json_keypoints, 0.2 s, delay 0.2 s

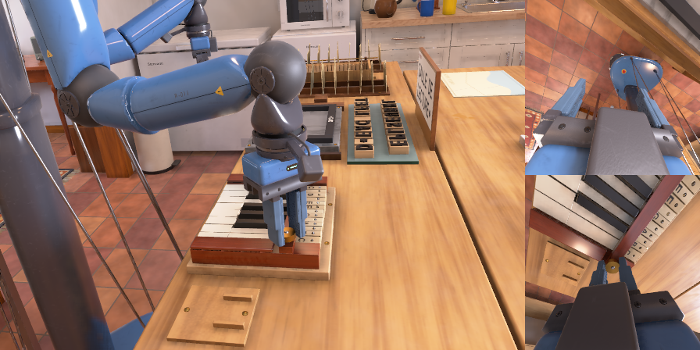R 365 -427 951, 0 -1 -100, 93 36 0, 25. L 300 300 1010, 0 0 -100, 0 -100 0, 94. Base. Camera 267 -950 1294, 12 89 -43, 98 -17 -9
{"right": {"points": [365.1, -426.1, 1070.8, 344.1, -434.9, 950.8, 385.8, -418.6, 950.7]}, "left": {"points": [299.7, 300.1, 1130.0, 299.7, 242.8, 1010.1, 300.0, 356.8, 1009.9]}, "base": [0.0, 0.0, 0.000]}

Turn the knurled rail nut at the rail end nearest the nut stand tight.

{"right": {"points": [365.5, -426.6, 1070.4, 350.7, -419.0, 950.5, 379.1, -434.7, 950.4]}, "left": {"points": [299.8, 300.1, 1129.9, 299.8, 242.8, 1010.1, 300.1, 356.8, 1009.8]}, "base": [0.1, 0.2, 0.000]}
